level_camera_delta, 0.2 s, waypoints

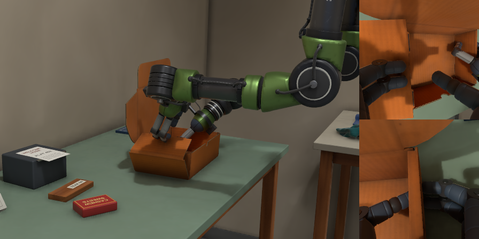R 10 435 1550, -61 75 25, 38 0 92, 4, tips 0 -11 127, 12 11 129, -12 11 129. L -22 340 1343, -11 85 52, 48 -41 77, 32, tips 0 26 129, 12 -25 131, -12 -22 130. Base. Camera 455, 1 22 98, 100 -3 0

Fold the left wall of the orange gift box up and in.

R500508500501500501496t500507496i500494498m500495497 L472481448504501503486t500490495i500507497m500507497 B500500500
